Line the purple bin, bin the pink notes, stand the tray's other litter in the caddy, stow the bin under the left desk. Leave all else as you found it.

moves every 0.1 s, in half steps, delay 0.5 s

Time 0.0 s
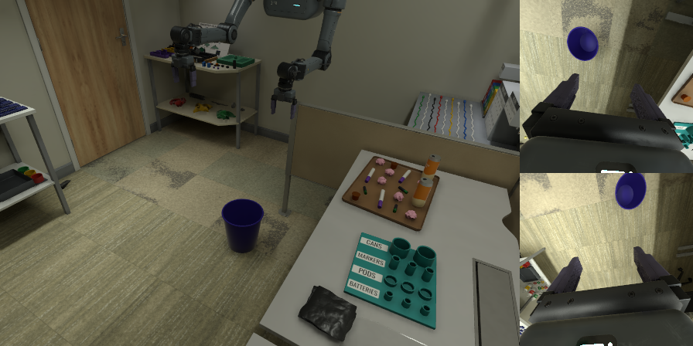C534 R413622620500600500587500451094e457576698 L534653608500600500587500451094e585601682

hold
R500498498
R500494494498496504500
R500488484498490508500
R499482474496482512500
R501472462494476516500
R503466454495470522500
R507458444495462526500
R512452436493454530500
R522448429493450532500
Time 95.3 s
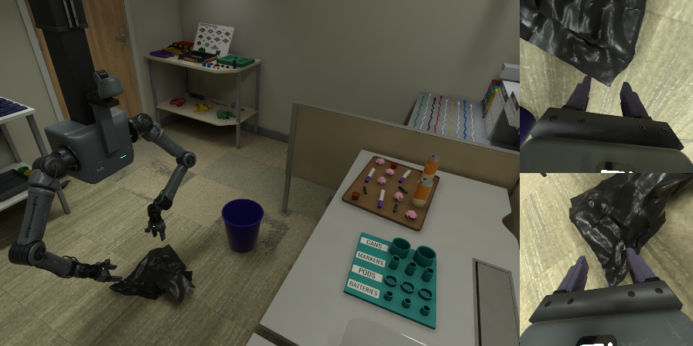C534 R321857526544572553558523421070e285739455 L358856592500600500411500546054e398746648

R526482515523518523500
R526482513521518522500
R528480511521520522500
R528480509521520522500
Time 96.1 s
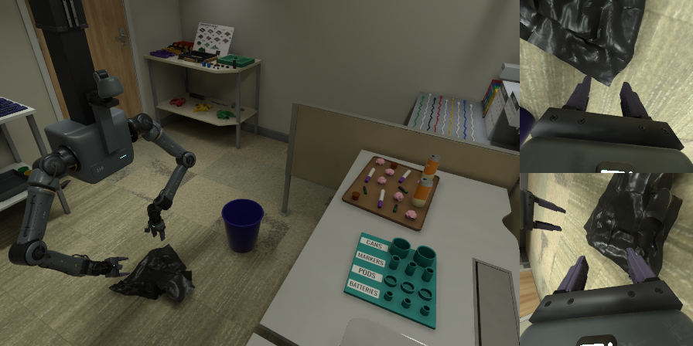C534 R333850530538568563522560423070e288737452 L358856591500600500411500546054e398746648

R528480511521520524500
R528482509521520522500e512502500
R524484509518516520500e510502500
R514490506510508510500e504502502
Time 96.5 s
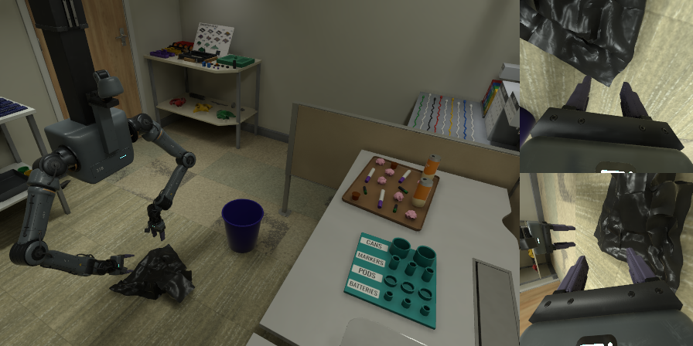C534 R339845533537563568497574433070e289737452 L358856591500600500411500546054e398746648

R504496502504502502500
hold
hold
hold
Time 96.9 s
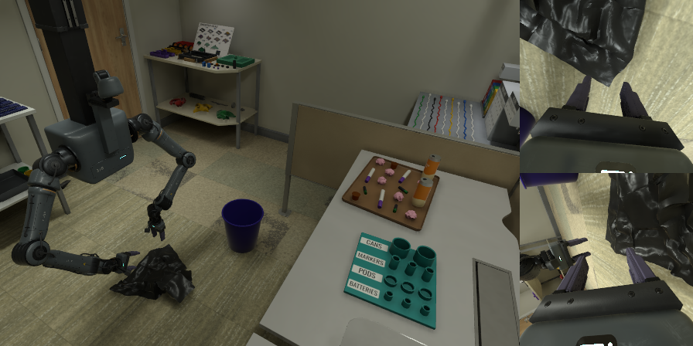C534 R345841535537558572476581447070e291737452 L358856591500600500411500546054e398747648

hold
R504500500 L502498498
hold
L502500498
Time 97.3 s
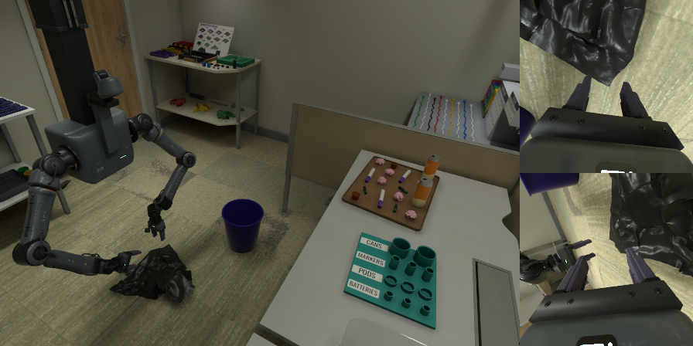C534 R346840536537557573474582449070e291737452 L358856591500600500411500546054e398746648

hold
hold
hold
R502500500
hold
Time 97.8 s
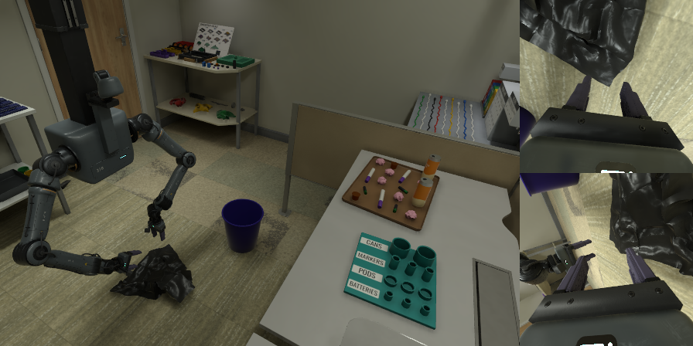C534 R346840536537557573474582449070e291737452 L358856591500600500411500546054e398746648

B500500499
B499501496
B498502490
B496503482
B495504475
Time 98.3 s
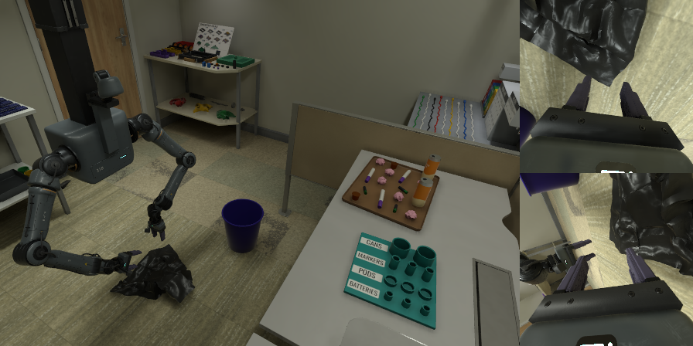C534 R347840536537557573474582449070e292737452 L358856591500600500411500546054e398746648

B493506469
B492508463
B490509456
B489509451
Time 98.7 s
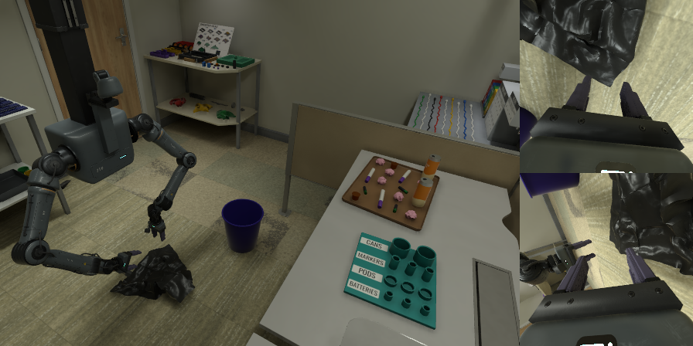C534 R345840535540557572473582449070e287737454 L359856590501600500413500548054e399746646

B489510445
B488512440
B486513436
B485514432
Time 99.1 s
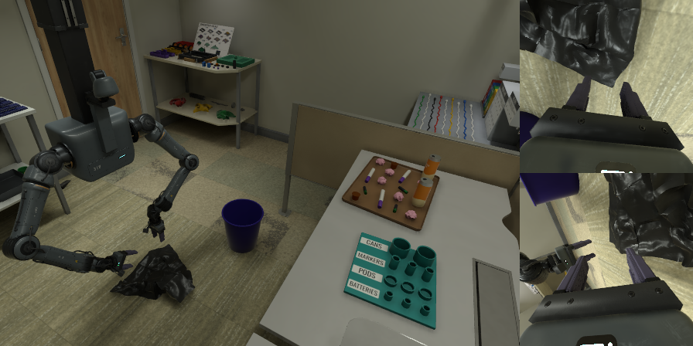C534 R339840536547557567467582453070e272737462 L358856589500600500419500558054e405746640

B485515428
B484515424
R500500500 B484515422
B484516420
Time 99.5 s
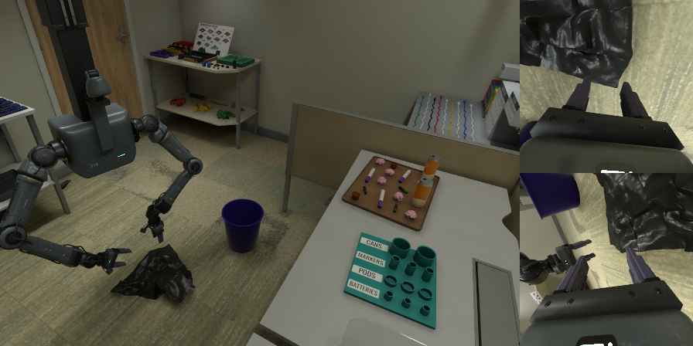C534 R329840539558557557460582459070e250737478 L358856587500600500430501572054e413746629

B483517418
B482517416
B482517416
B483517417
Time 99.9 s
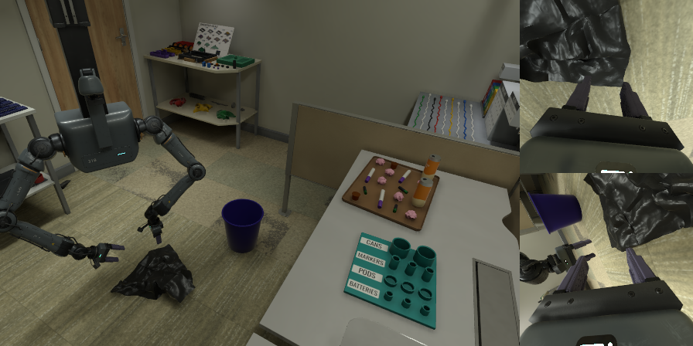C534 R317840545570557543451582470070e227737503 L357856586500600500448500586054e420746614

B483517417
B483517418
B483516420
B484516422
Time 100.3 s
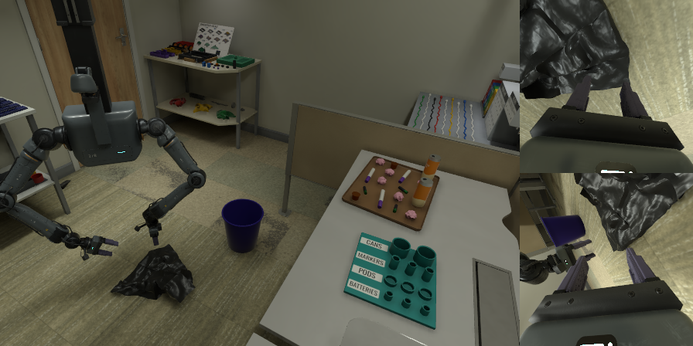C534 R306840555579557524445582483070e209737537 L355856584500600500472500596054e423746595

B485515425
B485514428
B486513432
B486513436
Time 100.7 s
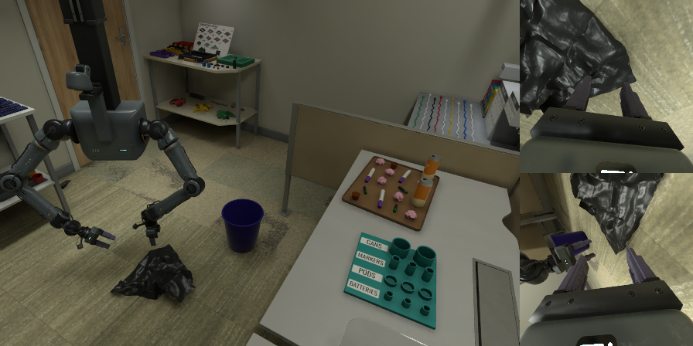C534 R299840566582557503443582497070e199737574 L353856583500600500497500600054e422746577

B487512441
R502500500 B488511445
B490510451
B491508457
